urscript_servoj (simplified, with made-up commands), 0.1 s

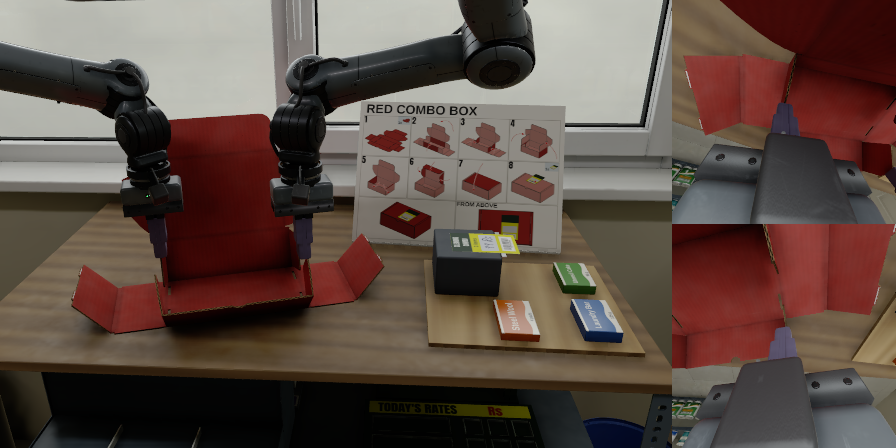R joints 34 32 -77 101 -76 -49 144, 285 -119 105, 0 0 -100, 7 -100 0, 0. L joints 43 29 -82 90 -70 -40 145, 357 122 95, 1 0 -100, 7 -100 0, 0. Torso joints 660. Base. Camera -638 -25 561, 90 -15 -41, -16 -99 -1
right: servoj([0.5867, 0.5532, -1.3486, 1.7705, -1.3319, -0.8511, 2.5097])
right: rq_move(255)
left: servoj([0.7460, 0.5120, -1.4360, 1.5753, -1.2138, -0.6993, 2.5221])
left: rq_move(255)
set_torso([0.660])
set_base([0.000, 0.000, 0.0000])

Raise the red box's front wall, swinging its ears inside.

right: servoj([0.5985, 0.5383, -1.3415, 1.7078, -1.2940, -0.8324, 2.4463])
left: servoj([0.7341, 0.5155, -1.4423, 1.5777, -1.2022, -0.7037, 2.5173])
set_torso([0.659])
